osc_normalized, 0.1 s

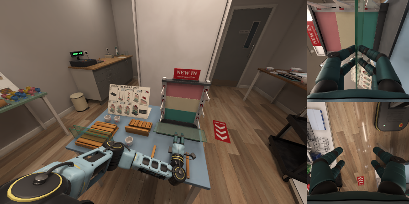R 201 -501 984, 0 0 -100, 0 100 0, 68, tips 19 -42 131, 19 42 131, -19 42 131, -19 -42 131. L 582 103 888, 97 24 5, 5 2 -100, 0, tips 19 7 130, 19 -7 131, -19 -8 131, -19 7 130. Base. Head 28 32. Camera 132 41 1399, 75 40 -53, 47 -88 0

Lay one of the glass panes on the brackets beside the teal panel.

[0.000, 0.000, 0.000, 0.000, 0.000, 0.000, -0.22, 0.000, 0.000, 0.000, 0.000, 0.000, 0.000, 0.000, 0.000, 0.000, 0.000, 0.000, 0.000, 0.046, 0.015, 0.005, -0.008, -0.010, -0.001, 1.00, 0.000, 0.000, 0.000, 0.000, 0.000, 0.000, 0.000, 0.000, 0.000, 0.000, 0.000, 0.000, 0.000, 0.000, 0.000, 0.000, 0.000]
